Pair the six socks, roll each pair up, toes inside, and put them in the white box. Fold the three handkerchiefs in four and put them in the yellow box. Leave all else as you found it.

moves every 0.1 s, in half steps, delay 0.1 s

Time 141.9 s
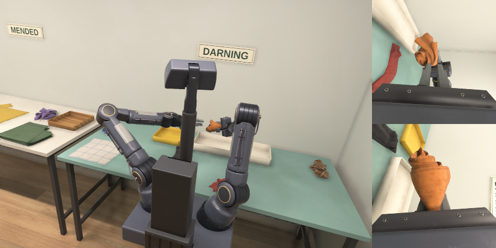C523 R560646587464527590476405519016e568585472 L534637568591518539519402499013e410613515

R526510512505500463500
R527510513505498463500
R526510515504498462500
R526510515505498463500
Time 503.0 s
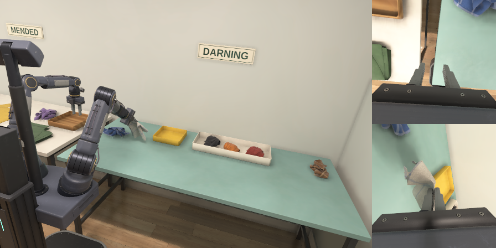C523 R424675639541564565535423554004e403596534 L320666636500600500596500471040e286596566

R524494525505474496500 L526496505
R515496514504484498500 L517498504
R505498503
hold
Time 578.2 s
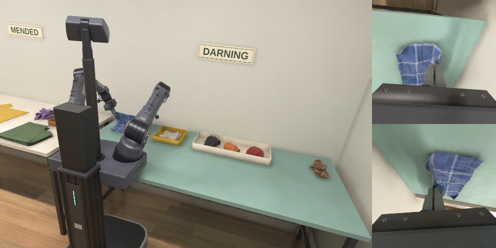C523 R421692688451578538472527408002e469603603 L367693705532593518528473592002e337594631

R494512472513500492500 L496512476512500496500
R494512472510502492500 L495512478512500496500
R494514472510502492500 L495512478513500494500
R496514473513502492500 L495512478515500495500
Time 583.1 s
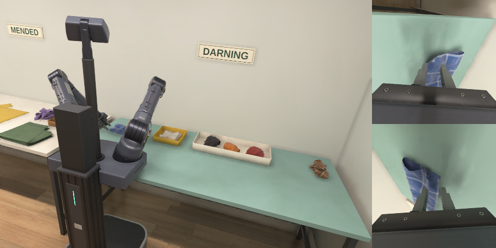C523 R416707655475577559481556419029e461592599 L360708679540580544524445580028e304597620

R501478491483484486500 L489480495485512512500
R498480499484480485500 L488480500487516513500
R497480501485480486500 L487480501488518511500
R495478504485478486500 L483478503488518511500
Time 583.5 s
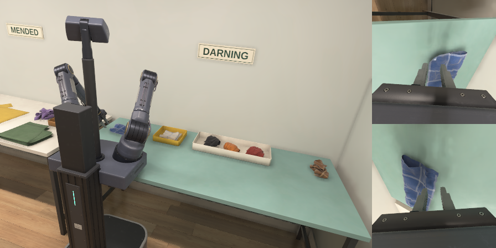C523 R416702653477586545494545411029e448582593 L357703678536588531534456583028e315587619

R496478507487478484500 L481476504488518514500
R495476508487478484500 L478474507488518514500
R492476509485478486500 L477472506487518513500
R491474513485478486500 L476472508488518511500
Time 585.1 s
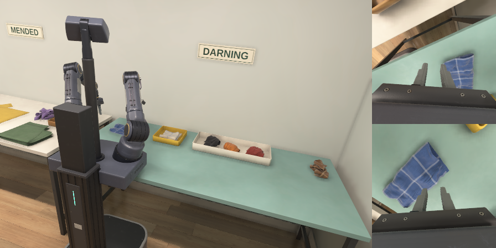C523 R410685665496600508548509412029e424586594 L339685685516599495572492569028e327585622

R505498496500500500512 L504498498500502500514
R524494485498496499500 L520500494502510501500e499500502
R546488473498490499500 L535500490503518502500
R561484466497488498500 L546500487505522503500
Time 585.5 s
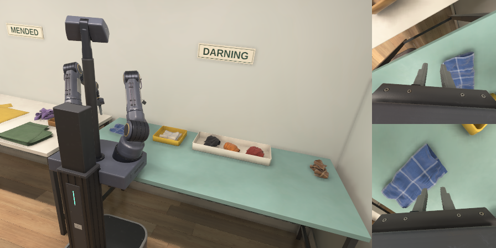C523 R412685663496600507549508413029e425585593 L342685685515599494575492566029e327585622

R563484465497488498500 L548498488505524503500
R560484467497488498500 L546500487505524503500
R558486466497488498500 L546502487505524503500
R561486466497488498500 L546504487505526503500
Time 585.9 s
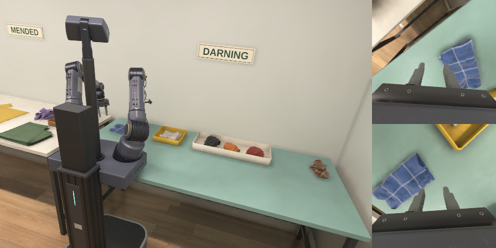C523 R425681657497600505557505418041e433579590 L351686683512599495585492552042e330583622

R563486465497488498500 L551504488505526503500
R563488465495488497500 L551504488505524503500
R561488466496488495500 L551504488505524503500
R560490467498488496500 L551504488505526503500
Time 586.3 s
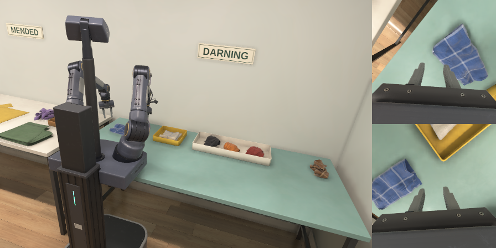C523 R438679650499600502564502423041e441575586 L361687681509600497593493535042e334583622

R561490468498486499500 L556506487505526503500
R560492470498486499500 L559508486503526502500
R560492470498486499500 L564510487502526504500
R556494472498486499500 L564512487502526504500
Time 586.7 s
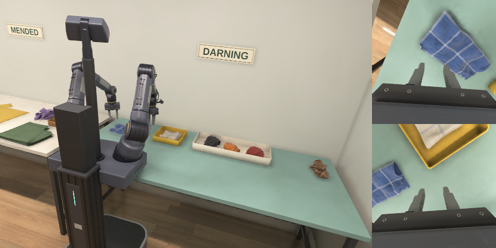C523 R450677644500600500571500430041e448572581 L373689679506600498598494517042e340583623

R556494472500486500500 L566514486502526504500
R554494473500486500500 L564518487502524501500
R555494471500488500500 L565518488502524501500
R551494473500488500500 L563518488502524501500
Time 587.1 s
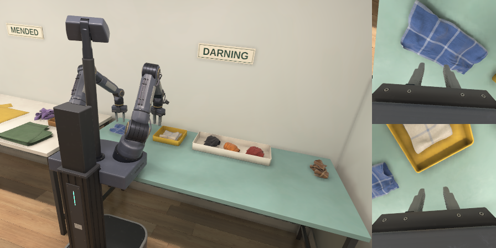C523 R462676639500600500578500438041e455570577 L386692676504600498600496499042e347585626

R551494473500486500500 L563520488502526504500
R550496475500486500500 L561522487502526504500
R546496477500486500500 L560522489503526502500
R543498478498486499500 L561524487502528501500
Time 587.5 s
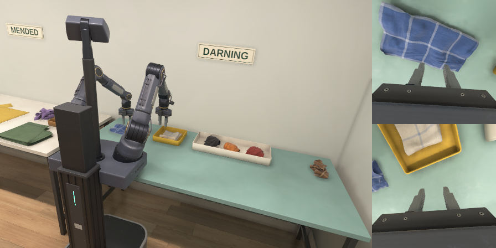C523 R472676634499600500584501445041e461568573 L399697674501600499598499480042e356589628

R539496477499486497500 L560522489502528501500
R534498481501488498500 L561524487502524501500
R527498484 L558526488502518501500
R524498485500496500500 L558530488500518500500
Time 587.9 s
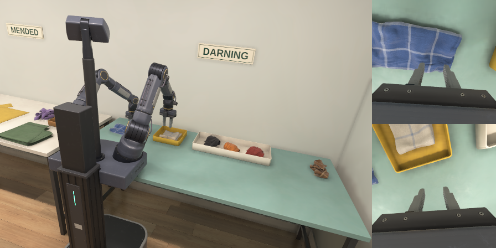C523 R480676630500600500588500453041e466568570 L412702672500600500593500463042e365594630

R522498485500496500500 L553530489500518500500
R513500492 L534518491
L512506496501504498500
hold
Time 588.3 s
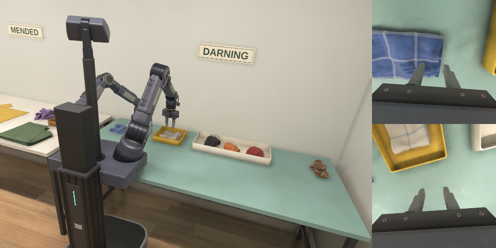C523 R484676628500600500589500455041e468568568 L421707670500600500589500454042e373600631

R497498498
hold
R499498497
hold
R498496499
hold
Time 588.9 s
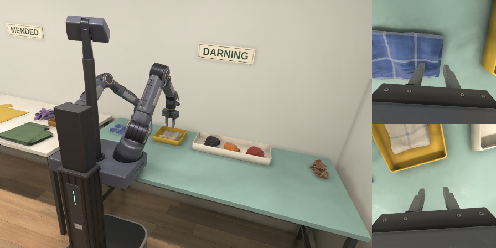C523 R484676628500600500589500455041e468568568 L421707671500600500589500454042e372600632

hold
L498498499
hold
L497502501500500500494
L498512503
L498520506500498500500
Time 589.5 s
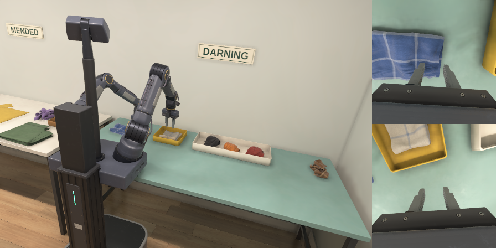C523 R484675628500600500589500455041e468568568 L421708671500600500589500454042e372600632

L500522507
L499522504502498501500e505524510
L498522503502498501500
L499522502
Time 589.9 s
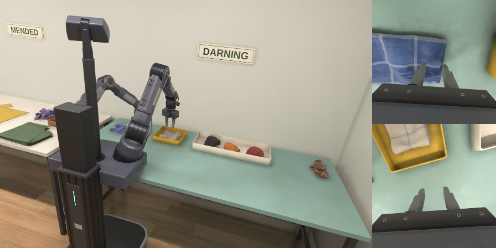C523 R484675628500600500589500455041e468568568 L421713672500600500589501455036e373604633

L500522500
L498518499
hold
hold
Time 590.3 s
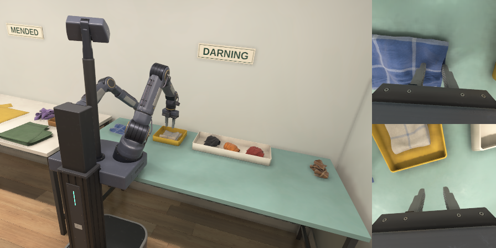C523 R484675628500600500589500455041e468568568 L421717673500600501589501455036e374607634

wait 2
L499502497
hold
L498502499
L498502499
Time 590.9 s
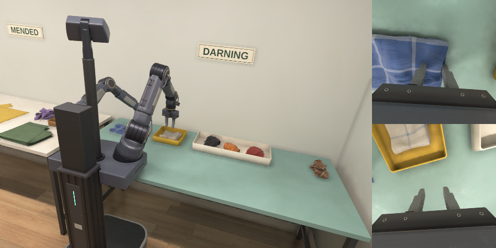C523 R484675628500600500589500455041e468568568 L421717673500600501589501455036e374608635

hold
hold
L498504499
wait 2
L498504499500500500497
L496504499
hold
L494502501500500500508
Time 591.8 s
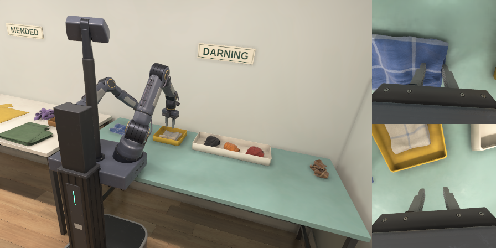C523 R484675628500600500589500455041e468568568 L421717673500600501589501455036e374608635

L493504500
L493504500500500500497
L493504500
L493502500
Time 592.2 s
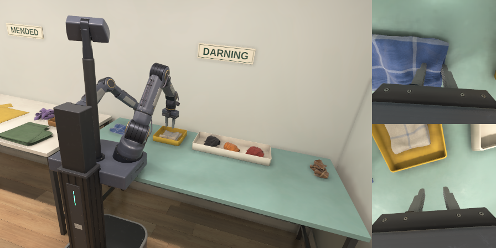C523 R484675628500600500589500455041e468568568 L420717673500600501589501455034e374608635

L493504500500500500497
L493504500
L493504500499500502497
hold
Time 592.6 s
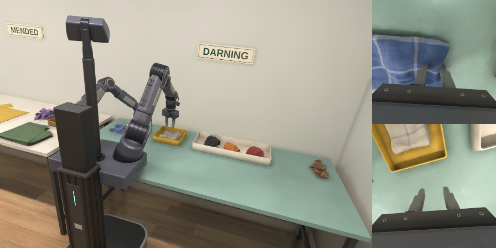C523 R484675628500600500589500455041e468568568 L419717674500600501589501455025e373608635

L494504498500500500497
L493504500
L493504500500500500497
L493504500
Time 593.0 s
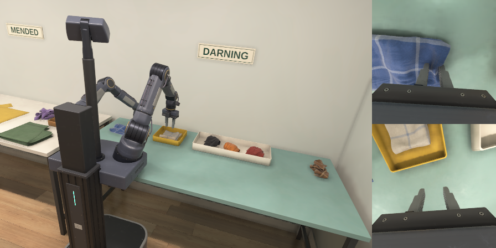C523 R484675628500600500589500455041e468568568 L419717674499600501589501455019e373608635

L494504498500500500497
L493504500
L494504498500500500497
L493504500
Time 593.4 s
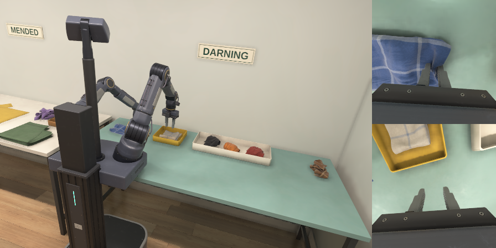C523 R484675628500600500589500455041e468568568 L418717674499600501590501455013e373608635

L494504498500500500497
L493504500
L496504499500500500497
hold
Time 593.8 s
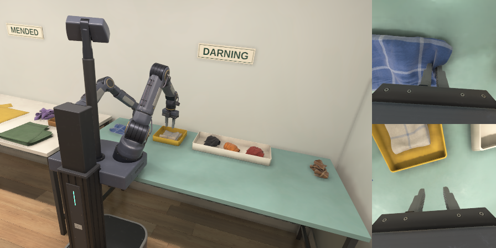C523 R484675628500600500589500455041e468568568 L417717675500600501590501455004e372608635

L497504498499500502497
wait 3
L497502498
L497502498500500500506
hold
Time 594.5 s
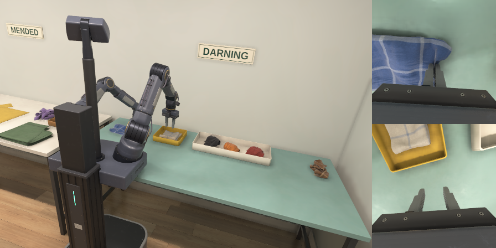C523 R484675628500600500589500455041e468568568 L417717675499600500590501456002e372608635

hold
hold
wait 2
L497488498499500497500
L496478499
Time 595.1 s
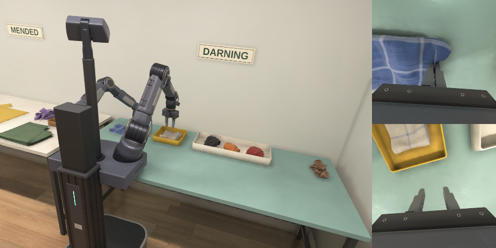C523 R484675628500600500589500455041e468568568 L417717675499600500590501456002e372608635

L494472501498502496500
L493472500
L490472501496500495500
L492470502497498493500
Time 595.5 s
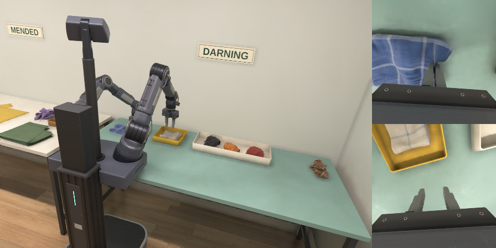C523 R484675628500600500589500455041e468568568 L416712675501600499589498455002e369605635

L489472502497498491500
L488474504495498492500
L485476505497498493500
L487478506497498493500
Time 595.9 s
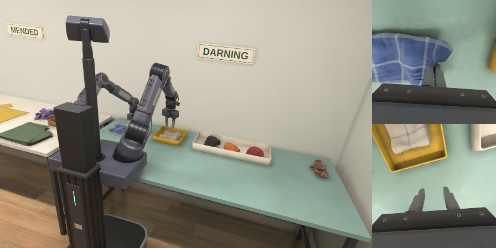C523 R484675628500600500589500455041e468568568 L414707676507600496590492456002e363602635

L489484502
hold
hold
hold
hold
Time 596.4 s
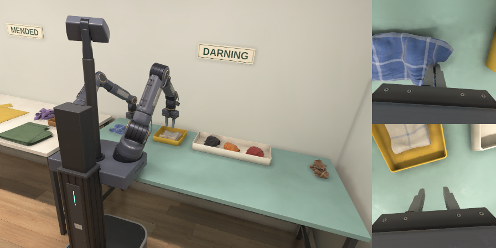C523 R484675628500600500589500455041e468568568 L412704677510599495590489457002e360601635

L491490503499500494500
L483482508495500490500
L476478511494498487500
L475478510494498487500
